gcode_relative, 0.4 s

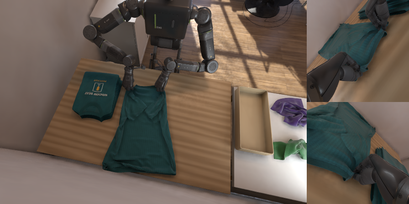R 425 -181 17, 0 0 -100, 100 4 0, 0, tips 15 37 125, 22 51 126, 2 48 124, -13 46 121, -28 49 110. L 384 21 16, 1 0 -100, -93 38 0, 0, tips 15 -39 126, 21 -52 126, 4 -51 125, -13 -47 122, -28 -49 109. Base. Camera 955 110 1070, -39 -9 -92, -20 98 -1

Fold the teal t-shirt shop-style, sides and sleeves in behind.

T1 G91 G1 X2.1 Y-0.3 Z-0.1
T2 G91 G1 X1.8 Y-0.2 Z0.9
T2 M100 (thumb) 1.0 -4.4 -4.2
T2 M100 (index) -0.5 2.9 -2.1
T2 M100 (middle) 0.0 1.1 -1.3
